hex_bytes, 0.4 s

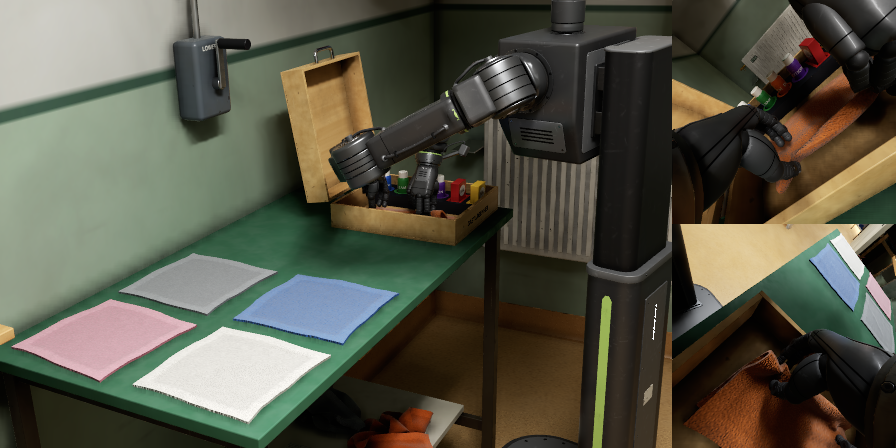R 200 666 1941, 13 96 23, -47 27 -84, 22, tips 13 25 103, 20 60 105, 5 60 105, -8 34 54, -18 33 49. L 77 665 2007, 6 99 12, -48 13 -86, 29, tips 12 -18 105, 20 -60 105, 5 -60 105, -8 -34 55, -18 -32 50. Base. Camera 1532, -1 33 94, 100 4 0

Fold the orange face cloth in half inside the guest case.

8017D466872F80C8018817F875D81680A85080E80585D8168007FC8117FE8008117FE81365D7A27FE7FF8877FE8338008017C78008017CA800800800800800800800800800800
